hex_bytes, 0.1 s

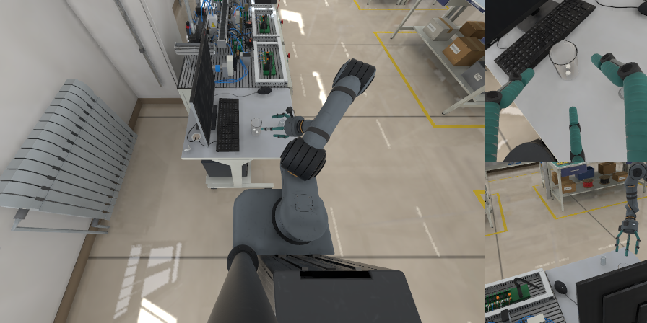R 159 762 584, -61 64 47, 28 -38 88, 110. Camera 887, 0 90 43, 100 0 0

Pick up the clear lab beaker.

8048018D6800800800240
